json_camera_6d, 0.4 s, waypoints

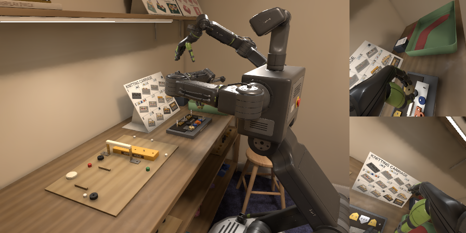R 57 -328 1338, 2 93 37, -80 -21 56, 96, tips 15 -12 123, 21 106 124, 4 106 125, -13 107 122, -28 104 102. L 151 -65 1373, 0 93 37, 30 35 -89, 22, tips 15 -28 124, 24 -63 125, 7 -66 126, -10 -42 57, -22 -42 52. Base. Camera 574, -1 -93 -37
{"right": {"position": [0.057, -0.328, 1.338], "rotation": [-0.595, 0.304, -0.744, -0.804, -0.207, 0.558], "gripper": 0.096, "thumb": [0.015, -0.012, 0.123], "index": [0.021, 0.106, 0.124], "middle": [0.004, 0.106, 0.125], "ring": [-0.013, 0.107, 0.122], "little": [-0.028, 0.104, 0.102]}, "left": {"position": [0.151, -0.065, 1.373], "rotation": [0.954, -0.114, 0.277, 0.300, 0.353, -0.886], "gripper": 0.022, "thumb": [0.015, -0.028, 0.124], "index": [0.024, -0.063, 0.125], "middle": [0.007, -0.066, 0.126], "ring": [-0.010, -0.042, 0.057], "little": [-0.022, -0.042, 0.052]}, "base": [0.000, 0.000, 0.000]}

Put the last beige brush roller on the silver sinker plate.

{"right": {"position": [0.056, -0.328, 1.337], "rotation": [-0.594, 0.305, -0.744, -0.804, -0.209, 0.557], "gripper": 0.096, "thumb": [0.015, -0.012, 0.123], "index": [0.021, 0.106, 0.124], "middle": [0.004, 0.106, 0.125], "ring": [-0.013, 0.107, 0.122], "little": [-0.028, 0.104, 0.102]}, "left": {"position": [0.172, -0.024, 1.406], "rotation": [0.964, -0.107, 0.244, 0.266, 0.361, -0.894], "gripper": 0.007, "thumb": [0.015, -0.034, 0.123], "index": [0.023, -0.061, 0.124], "middle": [0.007, -0.060, 0.124], "ring": [-0.010, -0.043, 0.056], "little": [-0.021, -0.042, 0.052]}, "base": [0.000, 0.001, 0.001]}
